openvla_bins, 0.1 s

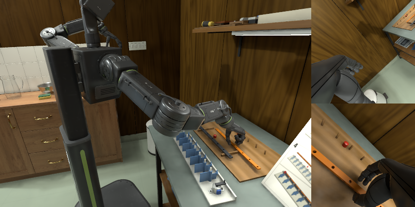R 358 179 812, 4 95 31, 99 -9 13, 25, tips 13 21 104, 20 58 105, 5 59 105, -8 34 56, -18 33 50. L -294 -386 1235, 4 93 36, -98 10 -15, 81, tips 13 10 103, 18 -89 104, 3 -90 105, -11 -90 102, -24 -88 86. Camera 1310, -4 -93 -36

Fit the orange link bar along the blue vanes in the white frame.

128 129 128 128 128 128 80 128 128 128 128 128 128 128 128 128 128 128 128 128 128 128 128 128 128 128 128 128 255 128 128 128 128 128 128 128 128 128 128 128 128 128 128 128
